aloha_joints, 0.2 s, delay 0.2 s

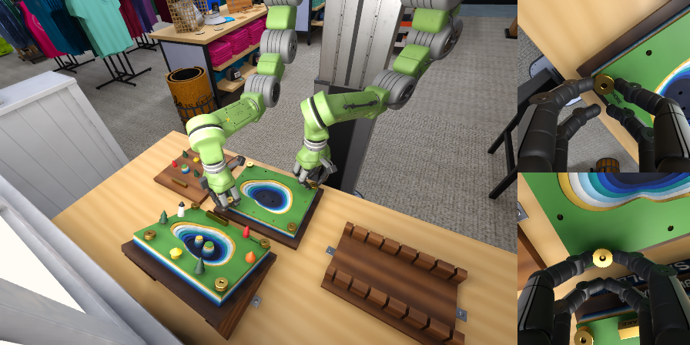R joints -8 21 28 56 132 130 68, 600 -130 67, 3 -1 -100, 29 96 0, 19, tips 18 -18 147, 18 17 146, -18 7 142, -18 -6 143. L joints -22 -32 71 68 130 137 -62, 398 58 68, -2 -3 -100, 84 -54 0, 20, tips 19 18 146, 18 -18 147, -18 -11 145, -18 11 145. Torso joints 769. Base. Camera 873 235 622, -55 -44 -71, -54 83 -10
[-0.388, -0.557, 1.240, 1.186, 2.275, 2.396, -1.082, 0.16, 0.019, 0.018, 0.146, 0.018, -0.018, 0.147, -0.018, -0.011, 0.145, -0.018, 0.011, 0.145, -0.139, 0.362, 0.494, 0.980, 2.308, 2.266, 1.181, 0.15, 0.018, -0.018, 0.147, 0.018, 0.017, 0.146, -0.018, 0.007, 0.142, -0.018, -0.006, 0.143, 0.769, 0.000, 0.000, 0.000]

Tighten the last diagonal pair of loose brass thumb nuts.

[-0.375, -0.663, 1.411, 1.057, 2.304, 2.327, -1.956, 0.04, 0.019, 0.010, 0.144, 0.018, -0.004, 0.142, -0.018, -0.004, 0.142, -0.018, 0.005, 0.142, -0.130, 0.379, 0.408, 1.077, 2.226, 2.358, 2.006, 0.05, 0.018, -0.014, 0.146, 0.018, 0.013, 0.145, -0.018, 0.013, 0.145, -0.018, -0.013, 0.145, 0.769, 0.000, 0.000, 0.000]
